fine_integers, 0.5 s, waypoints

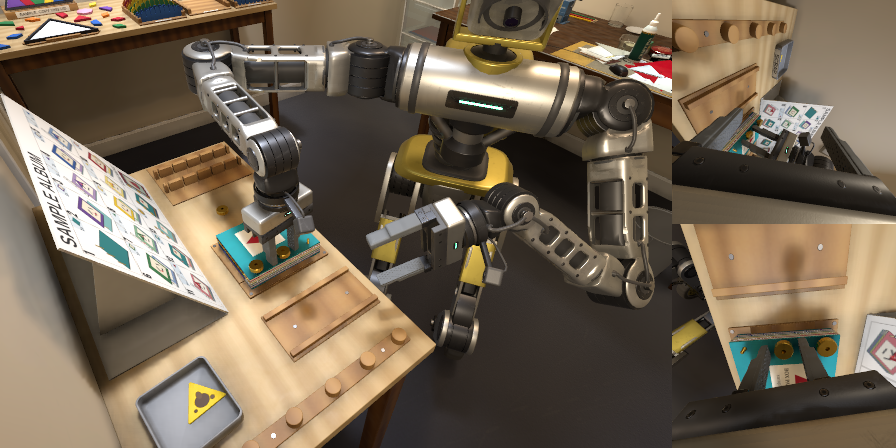R 373 -275 53, 0 0 -100, 90 -43 0, 40. L 415 -94 142, 55 -78 -29, 26 -17 95, 110. Base. Camera 796 -59 582, -69 -19 -70, -30 95 4
37280,-27474,5253,-26529,-16745,-11,3967,41459,-9363,14192,17594,6661,3439,10970,0,0,0

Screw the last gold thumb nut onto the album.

36998,-28074,6813,-21520,-22825,18,3967,41475,-9364,14227,17687,6752,3358,10970,-14,4,-1
